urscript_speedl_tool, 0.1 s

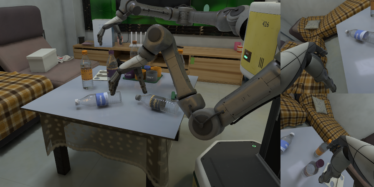R -169 246 1280, 0 100 0, -100 0 -7, 96, tips 10 -5 133, 25 107 135, 7 107 136, -11 108 131. L -44 338 800, 0 100 0, 100 0 2, 104, tips 9 10 133, 25 -112 135, 6 -113 135, -11 -113 131. Base. Camera 1022, 0 40 92, 100 0 0

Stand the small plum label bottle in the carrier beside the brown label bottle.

speedl(in_tool([-0.006, -0.001, 0.115, 0.00, 0.00, 0.00]), a=5) # right
rq_move(27) # right
set_thumb([-0.001, 0.026, -0.002]) # right
set_index([-0.005, -0.032, -0.002]) # right
set_middle([0.000, -0.015, -0.010]) # right
set_ring([0.000, -0.019, 0.000]) # right
speedl(in_tool([0.000, 0.000, 0.000, 0.00, 0.00, 0.00]), a=5) # left
rq_move(0) # left
set_thumb([0.000, 0.000, 0.000]) # left
set_index([0.000, 0.000, 0.000]) # left
set_middle([0.000, 0.000, 0.000]) # left
set_ring([0.000, 0.000, 0.000]) # left
set_base([0.000, 0.000, 0.00])
